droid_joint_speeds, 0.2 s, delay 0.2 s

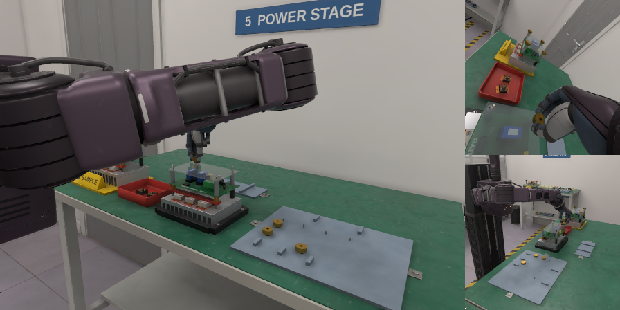R joints 102 27 -102 95 97 -46 5, 518 38 126, 0 -1 -100, 46 89 -1, 14, tips 13 26 104, 20 52 105, 5 54 105, -9 33 52, -17 33 47. Torso joints 566. Base. Camera -59 -476 324, 80 55 -24, 57 -82 2

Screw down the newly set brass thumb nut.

[0.21, -0.44, -0.13, 0.17, -0.63, -1.08, 2.53, 1.00, 0.003, 0.005, -0.004, 0.000, 0.000, 0.000, 0.000, 0.000, 0.000, 0.000, 0.000, -0.006, -0.001, 0.000, -0.005, -0.003, 0.000, 0.000, 0.00]
